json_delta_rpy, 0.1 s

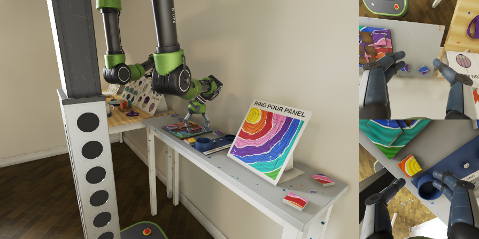R 391 -18 80, 2 1 -100, 84 -54 1, 56, tips 0 -37 145, 12 36 147, -12 36 147. L 393 420 206, 0 -1 -100, 1 100 -1, 56, tips 0 37 145, 12 -36 146, -12 -36 146. Base. Camera -198 -737 420, 53 79 -30, 83 -56 0

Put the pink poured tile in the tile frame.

{"right": {"position": {"x": -0.6, "y": -23.1, "z": 5.7}, "rotation": {"roll": 0.3, "pitch": 0.0, "yaw": -6.0}, "grip": 0.44}}
